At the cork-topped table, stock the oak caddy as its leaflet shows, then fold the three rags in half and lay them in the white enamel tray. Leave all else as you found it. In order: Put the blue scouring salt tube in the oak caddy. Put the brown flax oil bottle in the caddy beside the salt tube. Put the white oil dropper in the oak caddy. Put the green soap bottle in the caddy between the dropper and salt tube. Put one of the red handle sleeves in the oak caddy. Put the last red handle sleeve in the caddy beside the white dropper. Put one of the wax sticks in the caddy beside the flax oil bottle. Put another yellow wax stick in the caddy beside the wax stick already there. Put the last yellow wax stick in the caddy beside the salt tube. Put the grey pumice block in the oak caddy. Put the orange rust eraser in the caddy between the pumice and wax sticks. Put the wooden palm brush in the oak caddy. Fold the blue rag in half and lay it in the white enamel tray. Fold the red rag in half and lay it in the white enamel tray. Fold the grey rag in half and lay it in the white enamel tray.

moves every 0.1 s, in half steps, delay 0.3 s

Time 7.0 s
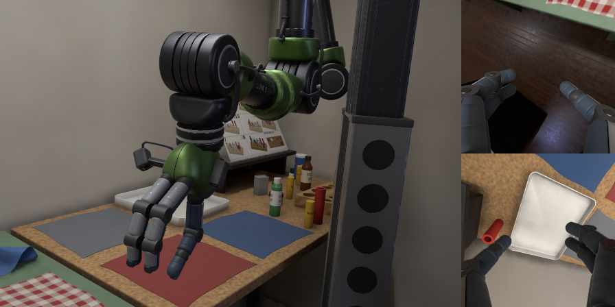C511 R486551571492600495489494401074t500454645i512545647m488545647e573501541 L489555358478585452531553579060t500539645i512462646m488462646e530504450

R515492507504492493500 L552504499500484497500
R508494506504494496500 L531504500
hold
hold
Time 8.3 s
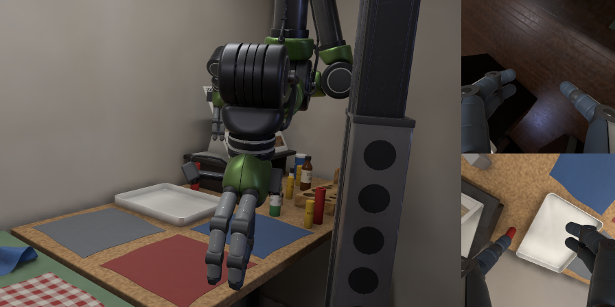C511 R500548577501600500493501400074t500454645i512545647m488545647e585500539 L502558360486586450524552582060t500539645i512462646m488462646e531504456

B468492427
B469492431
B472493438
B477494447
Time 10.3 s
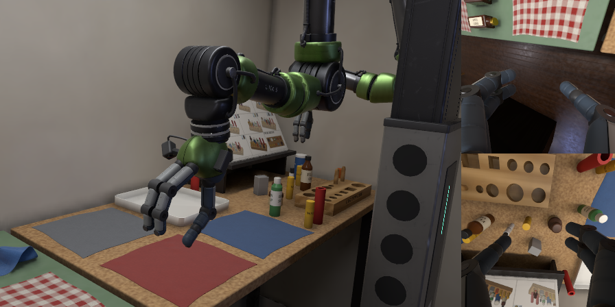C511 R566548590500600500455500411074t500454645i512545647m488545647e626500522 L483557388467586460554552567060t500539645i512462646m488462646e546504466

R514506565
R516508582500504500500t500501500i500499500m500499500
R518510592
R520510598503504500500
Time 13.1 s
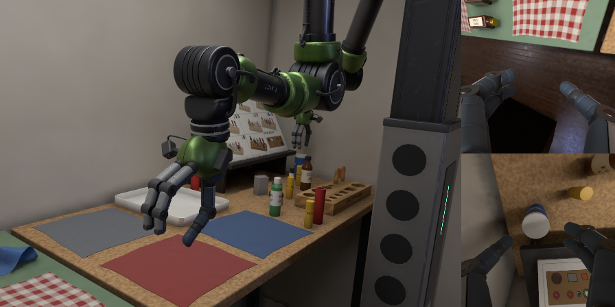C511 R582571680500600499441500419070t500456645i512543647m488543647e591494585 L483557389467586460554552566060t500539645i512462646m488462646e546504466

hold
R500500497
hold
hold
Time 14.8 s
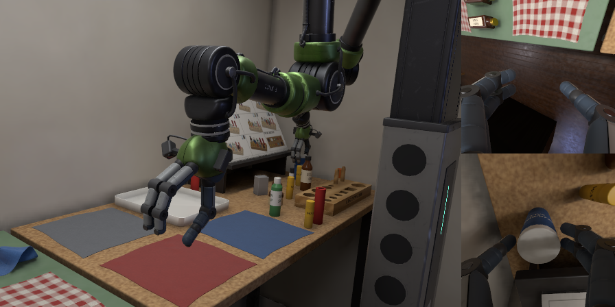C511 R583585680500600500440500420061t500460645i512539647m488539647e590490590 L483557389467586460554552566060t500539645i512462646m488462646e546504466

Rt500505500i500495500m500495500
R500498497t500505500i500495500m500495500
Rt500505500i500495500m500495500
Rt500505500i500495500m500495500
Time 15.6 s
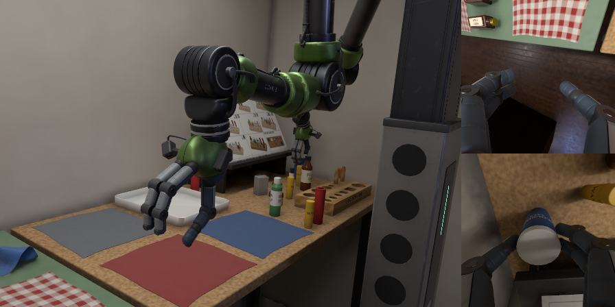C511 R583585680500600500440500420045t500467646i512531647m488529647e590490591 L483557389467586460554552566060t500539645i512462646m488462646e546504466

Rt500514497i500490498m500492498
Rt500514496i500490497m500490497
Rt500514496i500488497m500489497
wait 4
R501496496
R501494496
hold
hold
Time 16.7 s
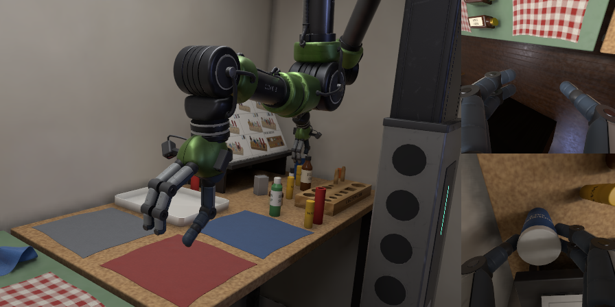C511 R583585680500600500440500420042t500470645i512530647m488529646e590490591 L483557389467586460554552566060t500539645i512462646m488462646e546504466

hold
hold
R501490499
R501482499
R500468497
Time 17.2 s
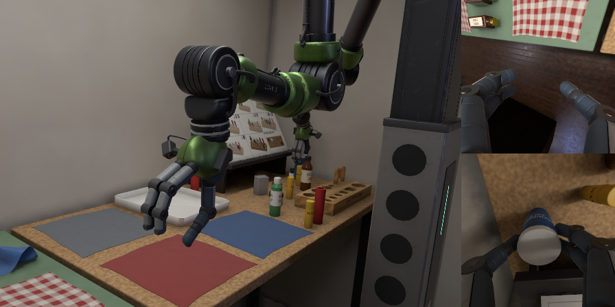C511 R583585680500600500440500420042t500470645i512530647m488529646e590491590 L483557389467586460554552566060t500539645i512462646m488462646e546504466

R500452497
R500432497
R500416497
R500406497
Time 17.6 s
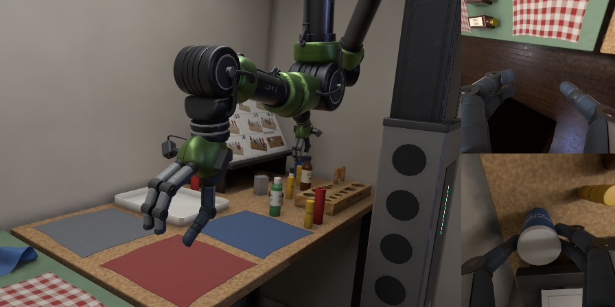C511 R583581680500600500440500420042t500470645i512530647m488529646e591492588 L483557389467586460554552566060t500539645i512462646m488462646e546504466

R500404497
R500404497
R501404496
R502404490
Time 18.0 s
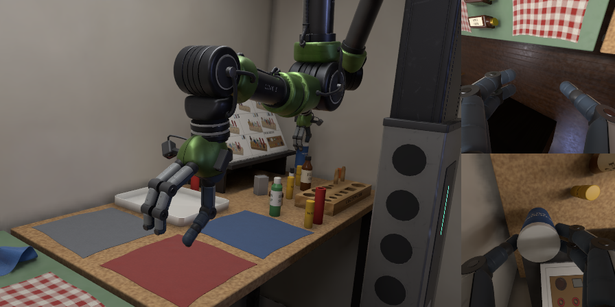C511 R583567680500600501440500420042t500470645i512530647m488527646e592495583 L483557389467586460554552566060t500539645i512462646m488462646e546504466

R502406479i500487497m500493499
R503416460
R503428443
R503448426
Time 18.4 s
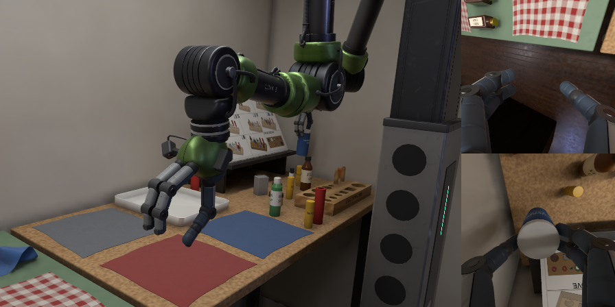C511 R583552679500600501440500420041t500470645i512530647m488527646e593496580 L483557389467586460554552566060t500539645i512462646m488462646e546504466

R502466414
R504482407
R504490404
R504496404
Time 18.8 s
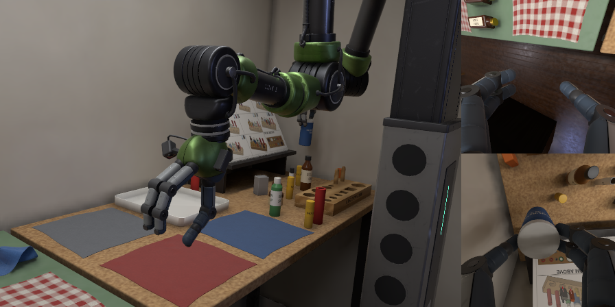C511 R584543669500600501440501420041t500470645i512530647m488527646e594500571 L483557389467586460554552566060t500539645i512462646m488462646e546504466

R504498404
R504498404
R504498404
R504498404
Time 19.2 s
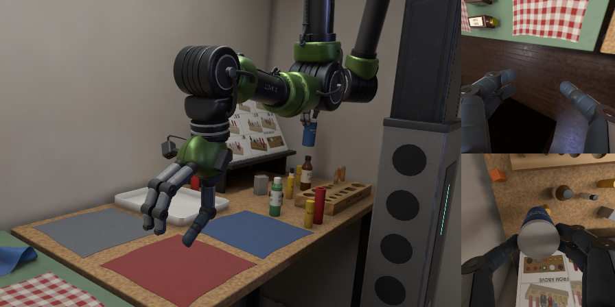C511 R584542654500600501440501420041t500470645i512530647m488527646e597504558 L483557389467586460554552566060t500539645i512462646m488462646e546504466

R504498404
R504498404
R504498404
R504498404
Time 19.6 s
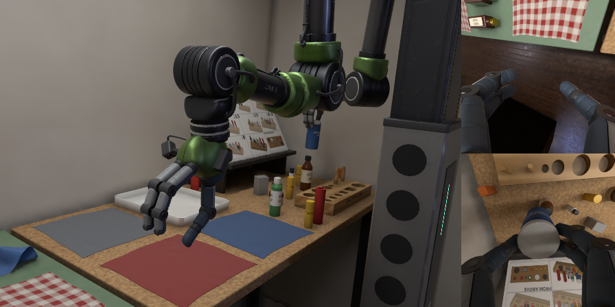C511 R585542638500600501440501420041t500470645i512530647m488527646e601505544 L483557388467586460554552566060t500539645i512462646m488462646e546504466

R505498405
R505498405
R505500405
R504508407
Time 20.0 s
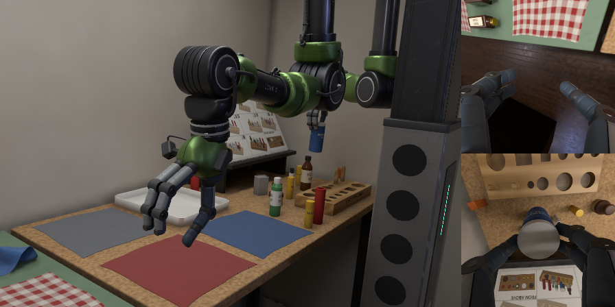C511 R585542623500600501440501420041t500470645i512530647m488527646e606504530 L483557388467586460554552566060t500539645i512462646m488462646e546504466

R504516412
R503518435
R503512463
hold
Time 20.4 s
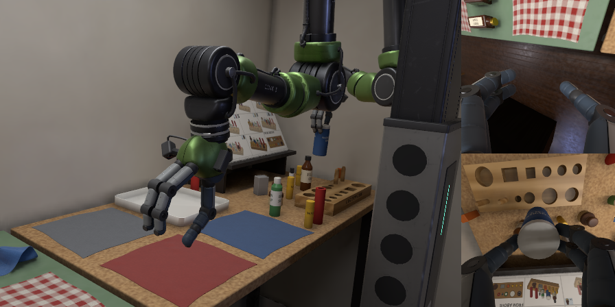C511 R586543608500600501440501420041t500470645i512530647m488527646e614501517 L483557388467586460554552567060t500539645i512462646m488462646e546504466

R500502497
hold
hold
hold
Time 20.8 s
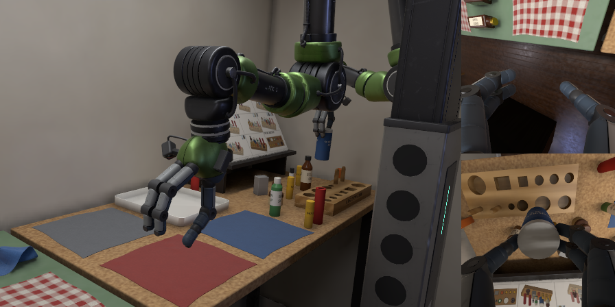C511 R586545603500600501440500420041t500470645i512530647m488527646e617500514 L483557388467586460554552567060t500539645i512462646m488462646e546504466

hold
hold
hold
R501500501
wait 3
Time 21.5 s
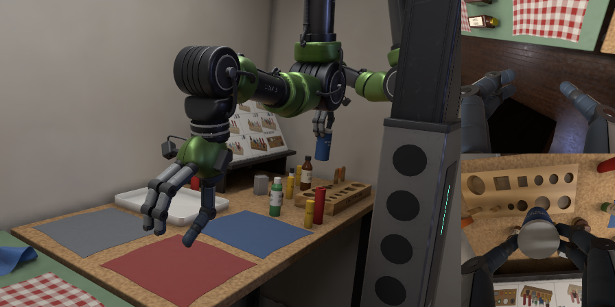C511 R586545603500600500440500420041t500470645i512530647m488527646e617500514 L483557388467586460554552567060t500539645i512462646m488462646e546504466

R501504499500502500500
R500510497500506500500
R499520496497514500500
R497530494497524500500
R496536493496532499500
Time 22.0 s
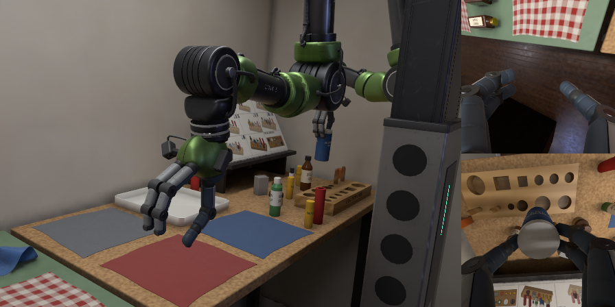C511 R586546603500600500439500420041t500470645i512530647m488527646e617500514 L483557388467586460554552567060t500539645i512462646m488462646e546504466

R496540493496538499500
R497546491494538500500
R499552490494536500500
R502562490496526499500
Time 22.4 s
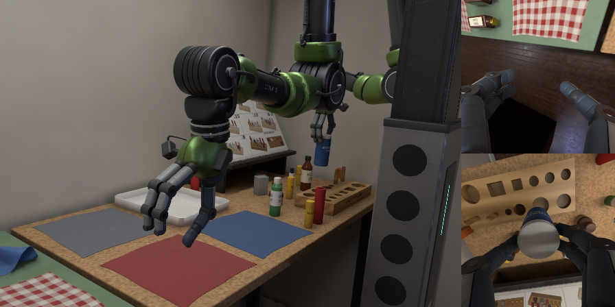C511 R585552602500600498428499431041t500470645i512530647m488527646e616501517 L483557388467586460554552567060t500539645i512462646m488462646e546504466

R502566490
R504568490
R503560492
R504546493
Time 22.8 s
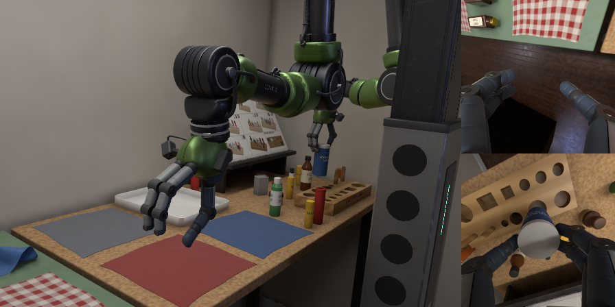C511 R585561601500600496417498444041t500470645i512530647m488527646e615502519 L483557388467586460554552567060t500539645i512462646m488462646e546504466

R501532496
hold
R501506499
hold
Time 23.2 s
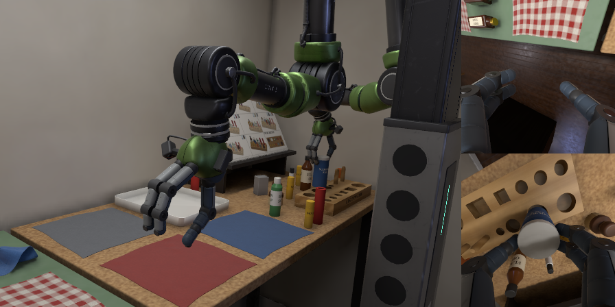C511 R585570600500600496417498444041t500470645i512530647m488527646e615502519 L483557388467586460554552567060t500539645i512462646m488462646e546504466

hold
hold
hold
R500500500
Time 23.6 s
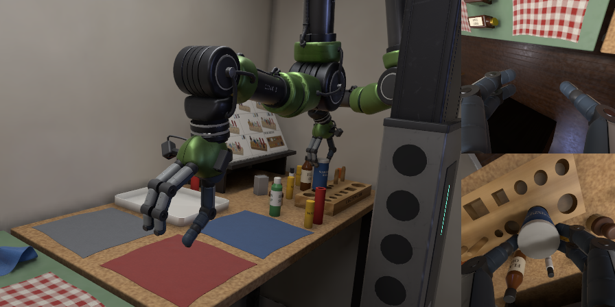C511 R585571599500600496417498444041t500470645i512530647m488527646e615502519 L483557388467586460554552567060t500539645i512462646m488462646e546504466

R500502500
R500504500
R500504500
R501506499
R501510499
R501512499
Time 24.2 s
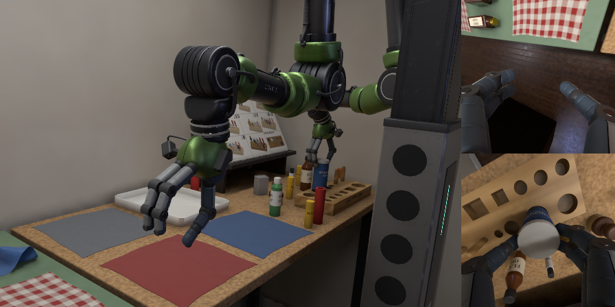C511 R585572599500600496417498444041t500470645i512530647m488527646e615502519 L483557388467586460554552567060t500539645i512462646m488462646e546504466

R500512500
R500512500
R500512500
R500512500
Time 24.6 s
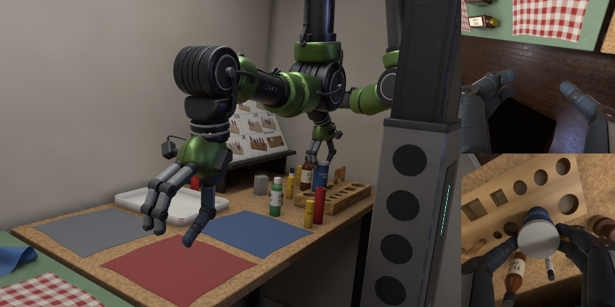C511 R585574599500600496417498444041t500470645i512530647m488527646e615502520 L483557388467586460554552567060t500539645i512462646m488462646e546504466

R501510499
R501510499
R501512499
R500512500
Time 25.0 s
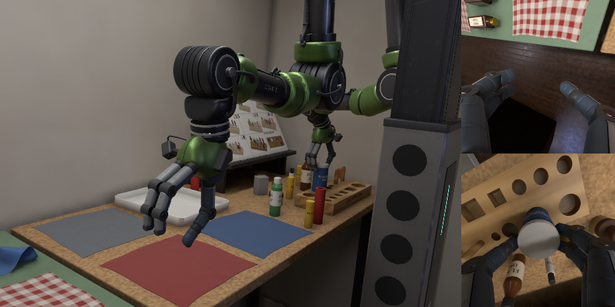C511 R585576599500600496417498444041t500470645i512530647m488527646e615502520 L483557388467586460554552567060t500539645i512462646m488462646e546504466

R500512500
R500512500
R500512500
R500508500
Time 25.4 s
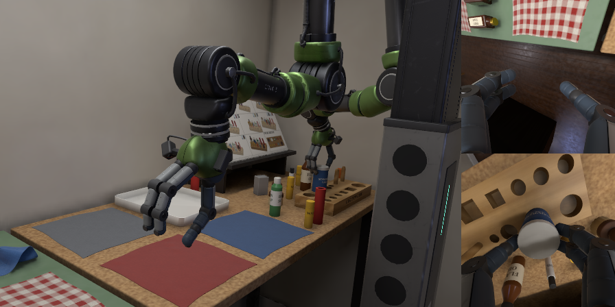C511 R585578599500600496417498444041t500470645i512530647m488527646e614502520 L483557388467586460554552567060t500539645i512462646m488462646e546504466

R501506499
hold
R501504499
R500498500
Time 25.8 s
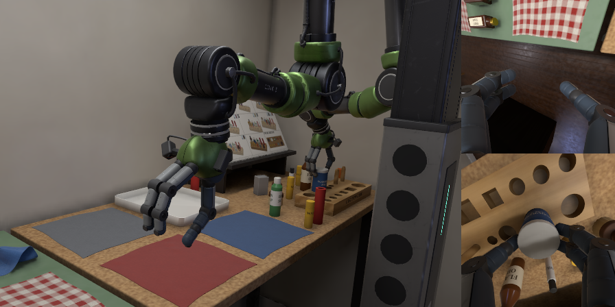C511 R585580599500600496417498444041t500470645i512530647m488527646e614502521 L483557388467586460554552567060t500539645i512462646m488462646e546504466

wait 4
R501498499
R501500499t500506499i500493499m500496499
Rt500501500i500499500m500499500
Rt500499500i500501500m500502500
Rt500498500i500503500m500503500
Rt500497500i500504500m500504500
Rt500492500i500508500m500510500
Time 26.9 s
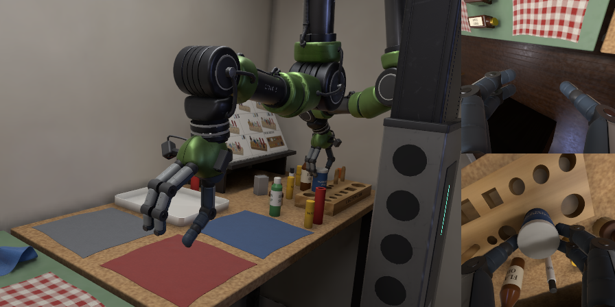C511 R585580599500600496417498444044t500468645i512532647m488528647e614502521 L483557388467586460554552567060t500539645i512462646m488462646e546504466

Rt500492500i500506500
Rt500495500m500507500
Rt500498500
hold
hold
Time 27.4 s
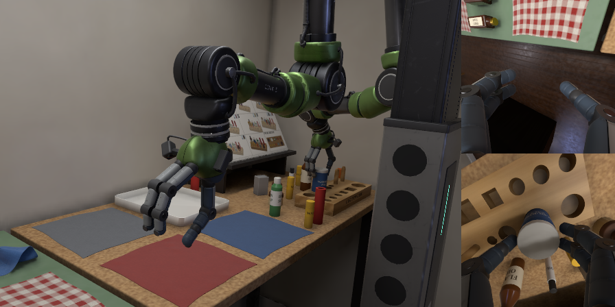C511 R585580599500600496417498444060t500461645i512539647m488537647e614502521 L483557388467586460554552567060t500539645i512462646m488462646e546504466

hold
R501494499
R501486499
R501470499500498500500
R500456500501496501500
R500436503501494501500
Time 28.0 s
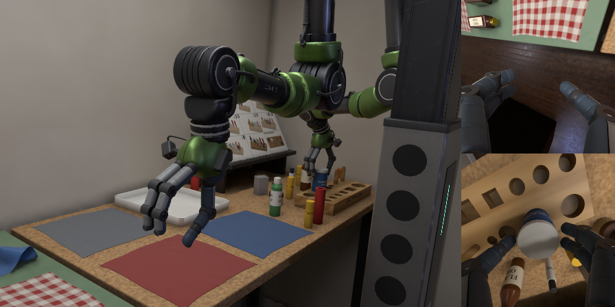C511 R585579599500600496417498444061t500460645i512539647m488538647e614502521 L483557388467586460554552567060t500539645i512462646m488462646e546504466

R501424507501490501500t500501500i500499500m500499500
R500422523503488500500t500504500i500497500m500497500
R498430541503484500500t500503500
R497450565503484500500t500504500m500497500
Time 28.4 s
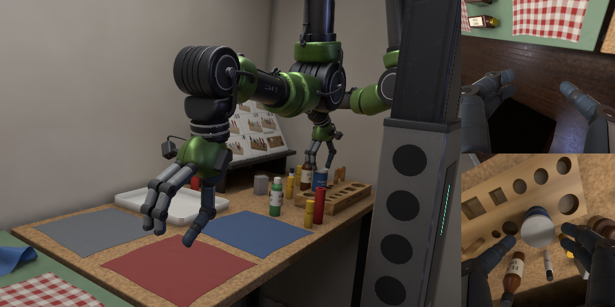C511 R585569600500600497419498441061t500461645i512539647m488538647e616501519 L483557388467586460554552567060t500539645i512462646m488462646e546504466

R495470581503484500500t500508499i500493499m500493499
R494486590503484500500t500501500i500499500m500499500
R494494593503484500500t500505499i500495499m500495499
R494496593503486500500t500502500i500497500m500497500
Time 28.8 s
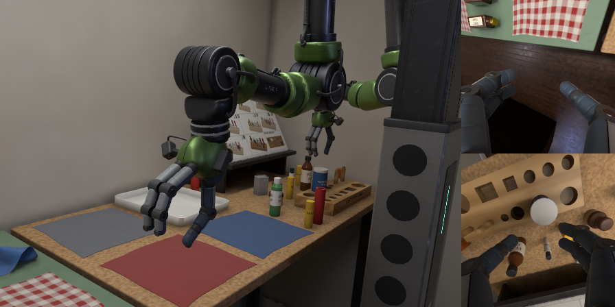C511 R584561610500600498425499434049t500467645i512534646m488533646e612503522 L483557388467586460554552567060t500539645i512462646m488462646e546504466

R494498593503486500500t500503500m500498500
R494504590503488500500t500508499i500494499m500494500
R495518583503490500500t500500501i500499500m500500501
R495540566t500506499i500494499m500495499
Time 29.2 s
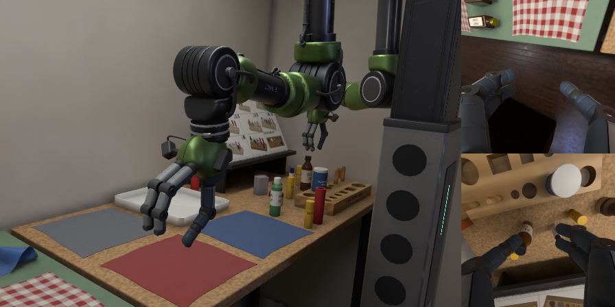C511 R583560624500600499430499428044t500469645i512531646m488530646e605505533 L483557388467586460554552567060t500539645i512462646m488462646e546504466

R497562545t500498501i500500501m500500501
R498568524
R500562508m500501501
R501546501
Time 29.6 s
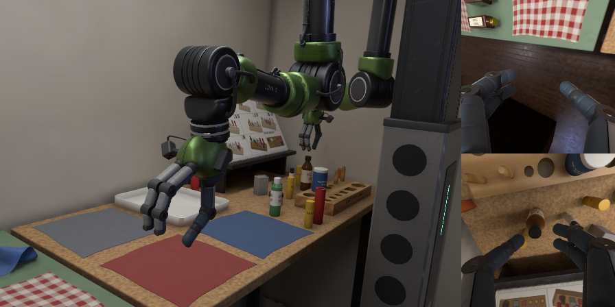C511 R582566636500600499433500425036t500474645i512527646m488527646e601505542 L483557388467586460554552567060t500539645i512462646m488462646e546504466

R501532499
hold
hold
hold
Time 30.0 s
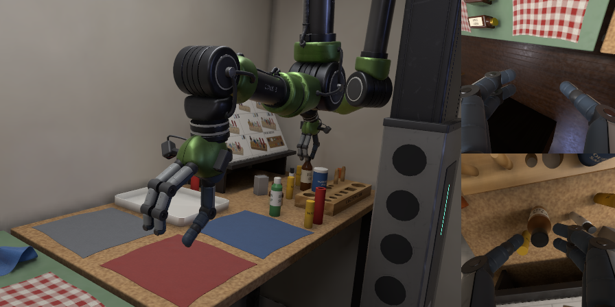C511 R582575637500600500433500425040t500471645i512528647m488528647e601505544 L483557388467586460554552567060t500539645i512462646m488462646e546504466

R501500499500498500500t500504500i500495500m500495500
Rt500505500m500494500
Rt500505500i500495500m500494500
Rt500505500i500495500m500494500
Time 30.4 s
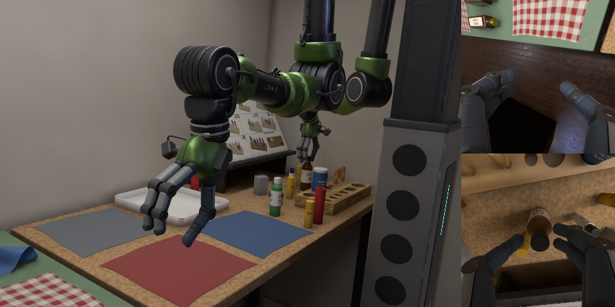C511 R582576637500600500433500425038t500472645i512527647m488527647e601505544 L483557388467586460554552567060t500539645i512462646m488462646e546504466

Rt500505500i500495500m500494500
Rt500505500i500495500m500494500
Rt500505500i500495500m500494500
Rt500505500i500495500m500494500
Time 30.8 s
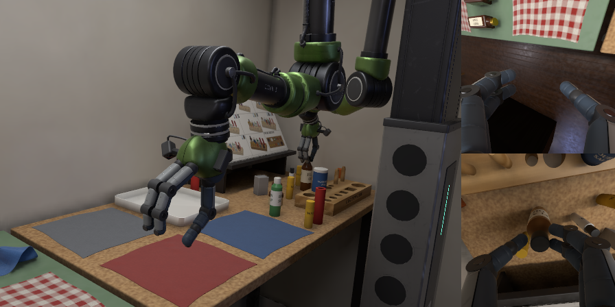C511 R582576637500600500434500425025t500479645i512521647m488520647e601505544 L483557388467586460554552567060t500539645i512462646m488462646e546504466

Rt500505500i500494500m500494500
Rt500503499i500497499m500497499
Rt500509496i500493497m500493496
Rt500515493i500489495m500488494
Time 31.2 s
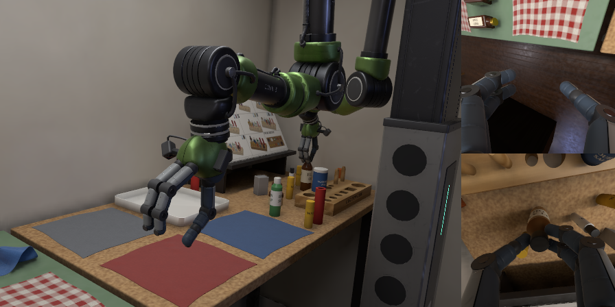C511 R582576637500600500434500425016t500482646i512517647m488515648e601505544 L483557388467586460554552567060t500539645i512462646m488462646e546504466

Rt500516493i500488495m500487494
Ri500488495m500487495
hold
hold
hold
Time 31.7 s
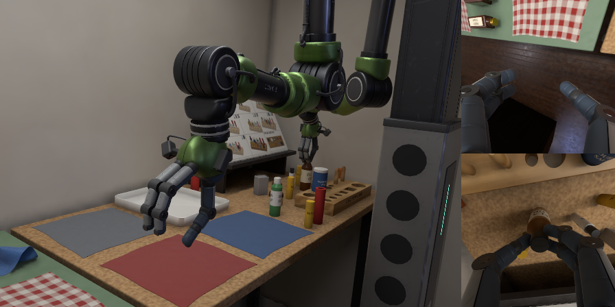C511 R582576637500600500434500425013t500484645i512516646m488514646e601505544 L483557389467586460554552566060t500539645i512462646m488462646e546504466

hold
R501496499
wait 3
R501490499
R501484499
R501470499
R501456499
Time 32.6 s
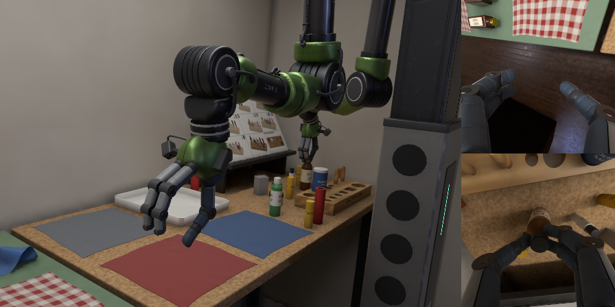C511 R582575637500600500434500425013t500484645i512516646m488514646e601505544 L483557388467586460554552566060t500539645i512462646m488462646e546504466

R501436499
R501422499
R500412497
R500410494
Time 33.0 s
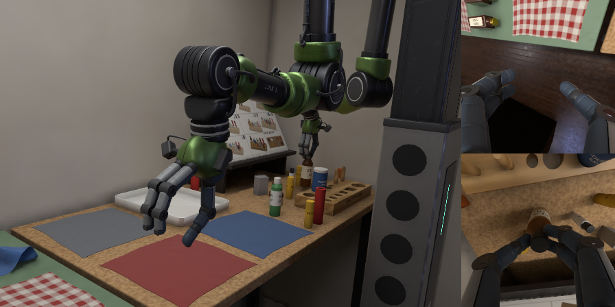C511 R582569637500600500434500425013t500484645i512516646m488514646e601505543 L483557388467586460554552566060t500539645i512462646m488462646e546504466

R496412484500498500500
R489418472
R481432455500498500500
R474450439
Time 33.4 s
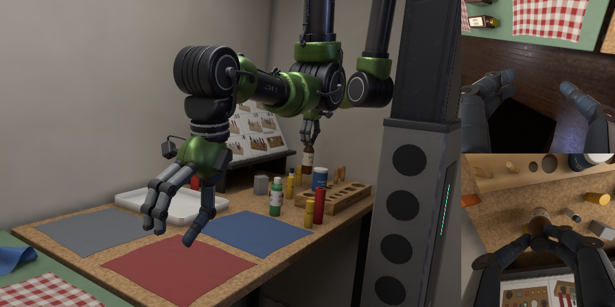C511 R582555636500600500434500425013t500484645i512516646m488514646e601505542 L483557388467586460554552566060t500539645i512462646m488462646e546504466

R467470426499498501500
R464484420
R464492418499498501500
R464496418
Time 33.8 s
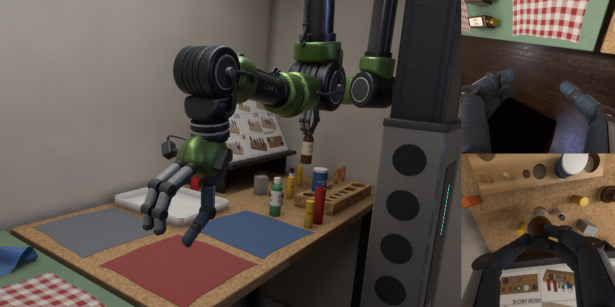C511 R578546628500600501435500424013t500484645i512516646m488514646e604505537 L483557388467586460554552566060t500539645i512462646m488462646e546504466

R467498418500498500500
R470500415
R477502414
R487504412497498500500
